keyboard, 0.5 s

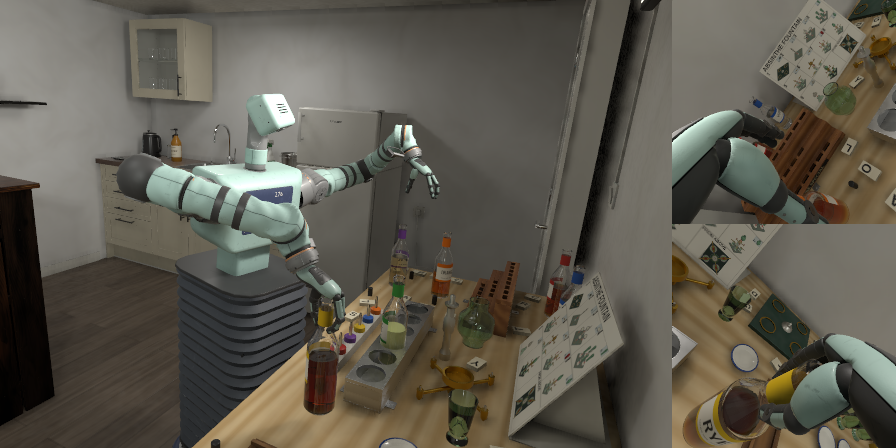R 6 398 765, 0 100 0, 82 0 -57, 21, tips 13 21 104, 17 55 105, 3 55 105. L 297 250 1432, 0 100 0, -76 0 65, 81, tips 13 10 103, 18 -89 104, 3 -89 105. Base. Camera 1448, 2 25 97, 100 -6 0

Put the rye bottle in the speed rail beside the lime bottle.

R> d6 r60 w95 k1 q4 x15
